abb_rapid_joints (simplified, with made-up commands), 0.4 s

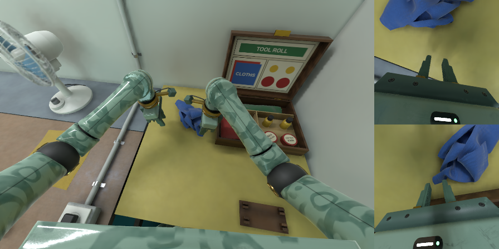R joints 43 4 -37 91 81 -135 7, 492 -41 832, 6 17 -98, 100 -6 6, 28. L joints 49 22 -43 91 87 -117 -5, 525 128 832, 9 -20 -97, -99 -7 -8, 28. Torso joints 304. Base. Head 3 54. Camera 152 4 1329, 58 3 -81, 5 -100 0
T_ROB_R: MoveAbsJ [42.7,4.4,-37.2,91.4,80.5,-134.6,6.8], v10, fine, tool0;
T_ROB_R: g_MoveTo 28.5;
T_ROB_L: MoveAbsJ [49.0,22.3,-42.6,91.1,87.4,-117.2,-4.6], v10, fine, tool0;
T_ROB_L: g_MoveTo 28.0;
Set_torso [303.5];
Set_base [0.0,0.0,0.0];
Set_head [2.9,54.4];

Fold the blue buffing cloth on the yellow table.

T_ROB_R: MoveAbsJ [43.5,4.5,-37.0,91.2,83.7,-137.2,9.4], v20, fine, tool0;
T_ROB_L: MoveAbsJ [50.0,21.9,-43.0,90.9,89.5,-118.5,-2.3], v30, fine, tool0;
Set_base [-0.1,0.1,0.0];
Set_head [3.1,54.4];
